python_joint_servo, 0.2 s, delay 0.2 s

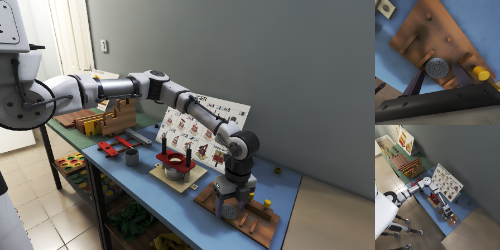R joints 10 91 105 102 -88 -75 -157, 488 -433 22, 0 0 -100, 71 -71 0, 69. Torso joints 644. Base. Camera 66 -458 456, 85 37 -38, 42 -91 6
arm.servo_j([0.180, 1.585, 1.837, 1.777, -1.530, -1.303, -2.744])
arm.gripper.move(0.069)
torso.move(0.644)
base.move(0.000, 0.000, 0.000)

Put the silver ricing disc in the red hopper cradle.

arm.servo_j([0.181, 1.581, 1.839, 1.775, -1.527, -1.302, -2.745])
arm.gripper.move(0.029)
